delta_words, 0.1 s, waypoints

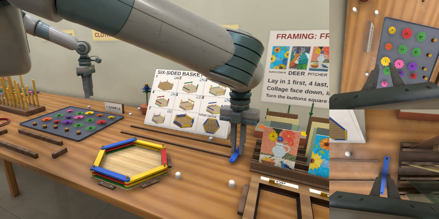R 269 416 729, 4 100 -3, 83 -5 -56, 17. L -435 318 1206, 0 100 0, -13 0 -99, 36. Base. Camera 440, 0 32 95, 100 1 0

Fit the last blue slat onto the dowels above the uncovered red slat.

R left 30 up 51 tipaway 0 close 17 L left 1 cw 1 B500500500
